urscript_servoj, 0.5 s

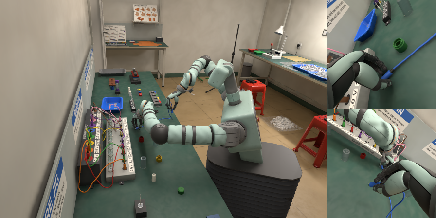R joints 139 69 -91 129 102 -67 100, 483 -34 153, -9 18 -98, 93 36 -1, 4, tips 13 31 104, 20 46 105, 4 49 105. L joints 103 46 -73 86 84 -69 60, 680 31 17, 1 1 -100, -88 47 0, 22, tips 13 -22 105, 21 -57 105, 5 -56 105. Torso joints 73. Base. Camera 207 1131 747, 24 -86 -45, -95 -30 5
servoj([2.4302, 1.2019, -1.5943, 2.2591, 1.7816, -1.1607, 1.7370]) # right
rq_move(242) # right
set_thumb([0.013, 0.031, 0.104]) # right
set_index([0.020, 0.046, 0.105]) # right
set_middle([0.004, 0.049, 0.105]) # right
servoj([1.8009, 0.7985, -1.2667, 1.4960, 1.4686, -1.2073, 1.0454]) # left
rq_move(187) # left
set_thumb([0.013, -0.022, 0.105]) # left
set_index([0.021, -0.057, 0.105]) # left
set_middle([0.005, -0.056, 0.105]) # left
set_torso([0.073])
set_base([0.000, 0.000, 0.0000])

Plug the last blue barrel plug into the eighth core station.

servoj([2.4303, 1.2007, -1.5945, 2.2601, 1.7804, -1.1613, 1.7394]) # right
rq_move(255) # right
set_thumb([0.014, 0.039, 0.102]) # right
set_index([0.019, 0.043, 0.104]) # right
set_middle([0.005, 0.044, 0.103]) # right
servoj([1.7931, 0.7957, -1.2675, 1.4931, 1.4589, -1.2006, 1.0430]) # left
rq_move(189) # left
set_base([0.000, 0.000, -0.0003])
